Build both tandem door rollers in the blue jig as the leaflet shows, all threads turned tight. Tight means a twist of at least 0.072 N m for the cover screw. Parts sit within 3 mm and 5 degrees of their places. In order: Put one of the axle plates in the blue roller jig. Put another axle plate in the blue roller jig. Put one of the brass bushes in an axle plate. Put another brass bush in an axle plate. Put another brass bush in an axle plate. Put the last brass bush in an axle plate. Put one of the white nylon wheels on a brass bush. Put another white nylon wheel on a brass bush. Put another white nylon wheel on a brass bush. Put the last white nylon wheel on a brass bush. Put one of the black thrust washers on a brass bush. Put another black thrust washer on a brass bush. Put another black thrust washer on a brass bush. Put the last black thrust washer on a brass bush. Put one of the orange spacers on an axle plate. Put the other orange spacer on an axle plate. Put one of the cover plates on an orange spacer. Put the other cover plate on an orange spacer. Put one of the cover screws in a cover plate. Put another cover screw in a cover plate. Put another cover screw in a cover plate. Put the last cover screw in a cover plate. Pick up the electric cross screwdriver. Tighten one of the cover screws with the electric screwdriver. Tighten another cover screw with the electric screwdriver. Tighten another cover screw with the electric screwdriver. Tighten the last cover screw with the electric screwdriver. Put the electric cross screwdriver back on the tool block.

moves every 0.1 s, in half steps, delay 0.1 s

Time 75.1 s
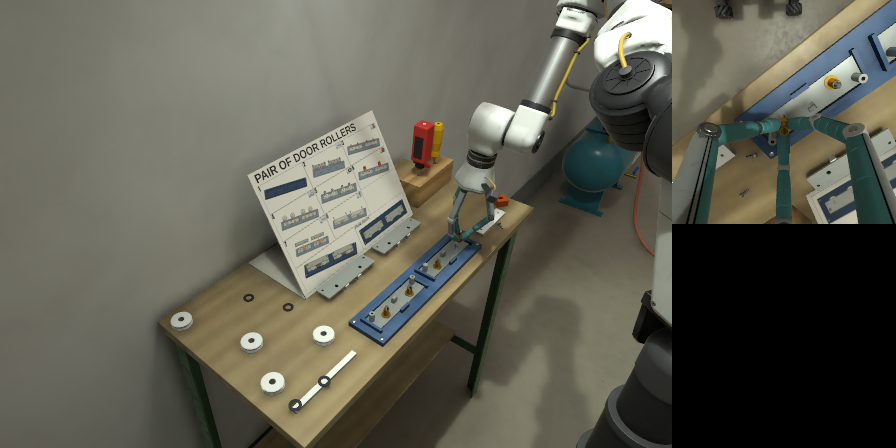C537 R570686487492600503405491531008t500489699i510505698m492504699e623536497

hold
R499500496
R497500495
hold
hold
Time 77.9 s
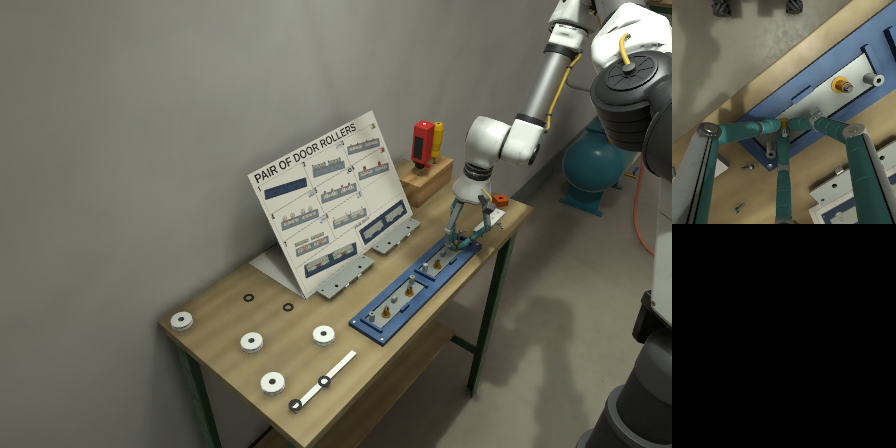C537 R570694487492600503405491531008t500489699i510506699m492504699e621543500

Rt500499500i501500500m499500500
Rt500498500i502501500m499501500
Rt500497500i502501500m498501500
Rt500497500i502501500m498501500
Rt500492500i507504500m492505500
Rt500487500i512507500m488507499
Rt500484501i515509501m485509500
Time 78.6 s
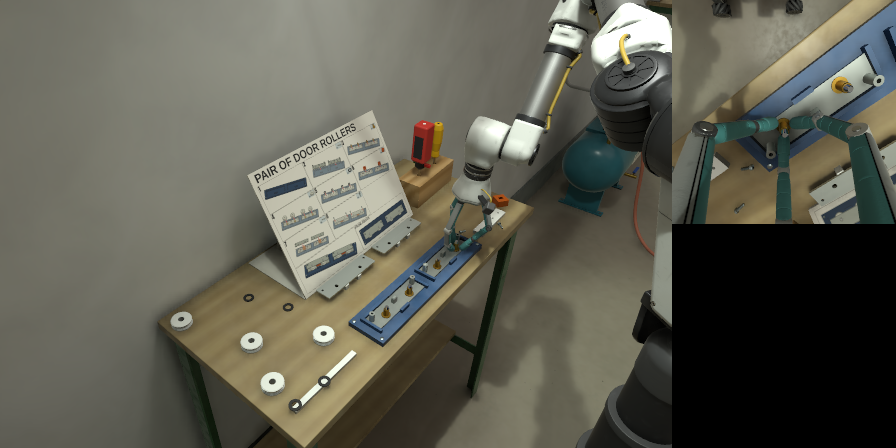C537 R570694487492600503405491531018t500484699i514508699m487507700e621543500

Rt500488500m488507500
Rt500494500
R498498498i506503501
Ri507503500m496503500
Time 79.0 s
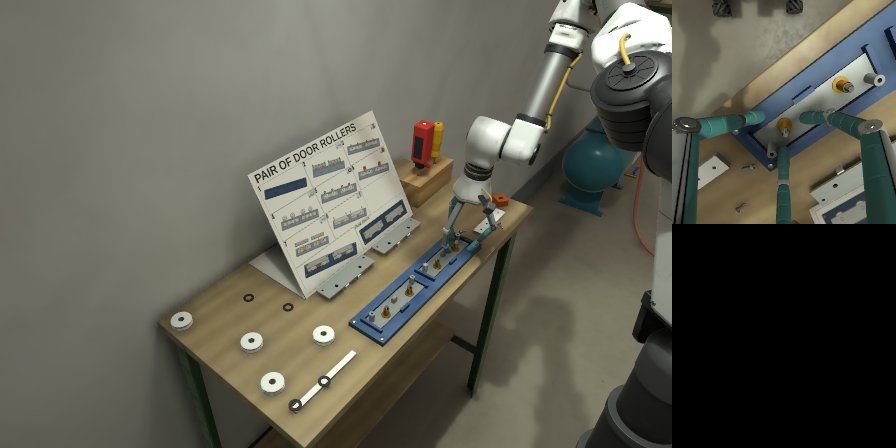C537 R570694487492600504405491531048t500467699i524514699m474515699e621543500

Ri508504500m497502500
R499490496i508505501m498502501
R499468496i508505501e503474490
R488450488i508505502m500500501
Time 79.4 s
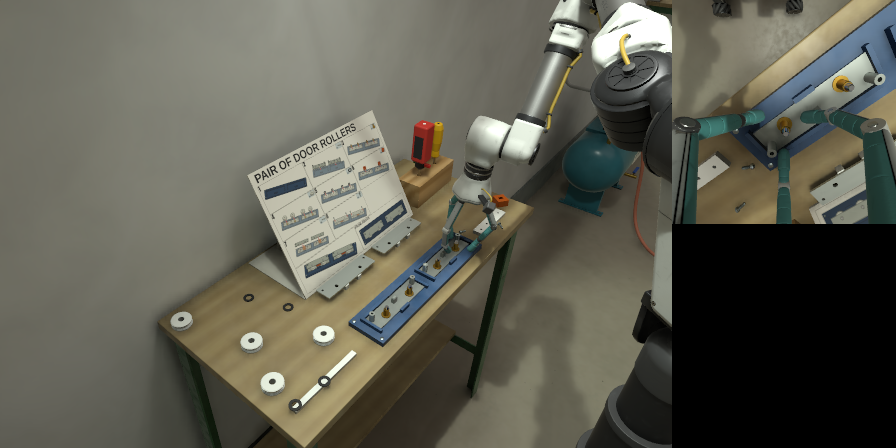C537 R570694488492600504405491531052t500467699i526515698m470517699e622543500

R466440473500504500500m501499500
R440448453502506500500i498499500
R413466433502508500500i496498499
R393482418502508500500i496498499
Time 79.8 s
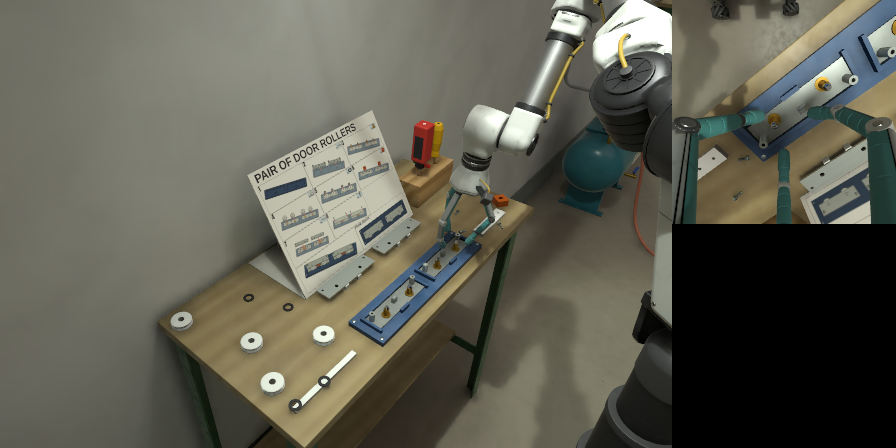C537 R566686485491600504406491532058t500467699i533519700m470517700e621538498

R383492412500508502500
R380496410500508502500i499499500e411580530
R378498408502508502500
R378496408502508502500
